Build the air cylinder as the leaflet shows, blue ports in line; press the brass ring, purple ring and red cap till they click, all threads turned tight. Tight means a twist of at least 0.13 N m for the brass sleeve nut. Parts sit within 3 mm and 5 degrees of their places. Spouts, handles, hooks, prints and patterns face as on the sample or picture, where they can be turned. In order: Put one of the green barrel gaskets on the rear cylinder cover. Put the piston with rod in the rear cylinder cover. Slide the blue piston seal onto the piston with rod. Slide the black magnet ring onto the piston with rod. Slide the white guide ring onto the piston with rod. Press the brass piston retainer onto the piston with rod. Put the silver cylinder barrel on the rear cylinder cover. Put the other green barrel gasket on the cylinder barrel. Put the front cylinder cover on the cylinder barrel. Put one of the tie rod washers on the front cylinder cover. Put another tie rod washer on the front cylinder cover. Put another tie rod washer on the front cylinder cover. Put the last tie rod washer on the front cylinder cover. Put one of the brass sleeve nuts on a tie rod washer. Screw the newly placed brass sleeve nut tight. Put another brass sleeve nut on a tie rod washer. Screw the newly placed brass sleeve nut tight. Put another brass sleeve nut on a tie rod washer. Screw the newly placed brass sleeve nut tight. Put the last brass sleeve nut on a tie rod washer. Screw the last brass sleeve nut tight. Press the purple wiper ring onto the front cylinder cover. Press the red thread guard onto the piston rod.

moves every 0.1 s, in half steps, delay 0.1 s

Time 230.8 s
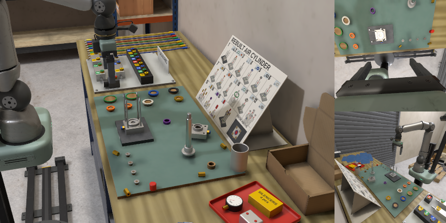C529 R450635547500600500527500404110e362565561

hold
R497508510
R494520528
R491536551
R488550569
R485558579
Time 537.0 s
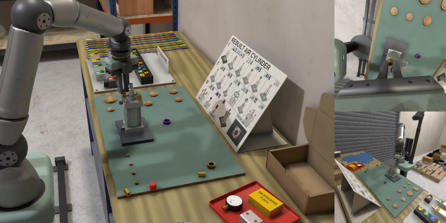C529 R458661570500600500583500556013e412571498

R500500500500536500506
R500500500500536500500
R500500500500536500500
R500500500500552500506
R500500500500580500500
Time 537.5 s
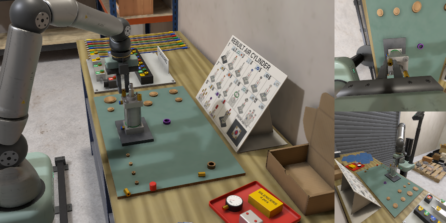C529 R458661570500600500597500524014e411571499

R500500500500600500500
R500500500500606500506
R500500500500606500500
R500500500500604500506
R503500500500606500506
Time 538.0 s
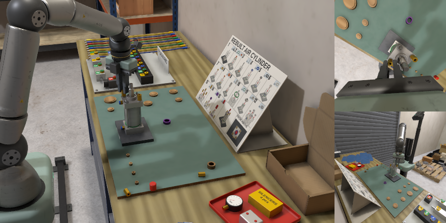C529 R458661570500600500576500435015e409571500

R501500498500608500500
R501500498500590500500
R500500500500560500500
R501500498500542500500
R500500500500536500506
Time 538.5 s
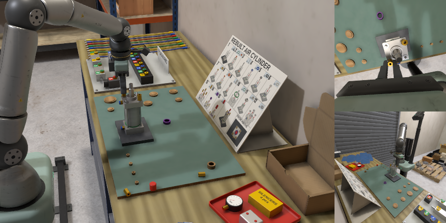C529 R458661570500600500507500400013e407570502

R500500500500534500500
R500500500500536500500
R500500500500538500500
R500500500500536500500
R500500500500536500506
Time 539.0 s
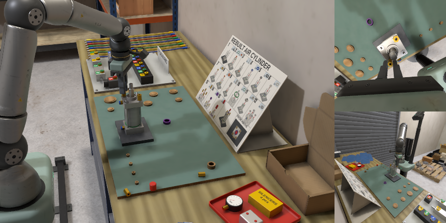C529 R458661570500600500475500403014e407570502

R500500500500536500500
R500500500500536500500
R500500500500536500500
R500500500500550500500
R500500500500578500500
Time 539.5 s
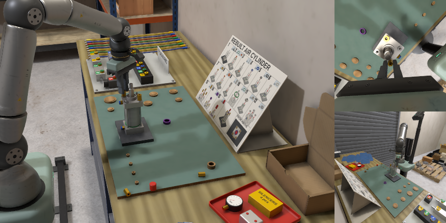C529 R458661570500600500442500418015e406570503

R500500500500598500500
R500500500500604500500
R500500500500606500500
R500500500500608500500
R500500500500582500506
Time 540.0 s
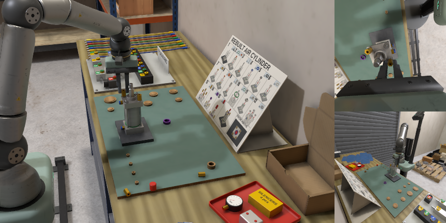C529 R458661570500600500400500498015e404570504

R502500501500538500500
hold
hold
R500500500501500498506
hold
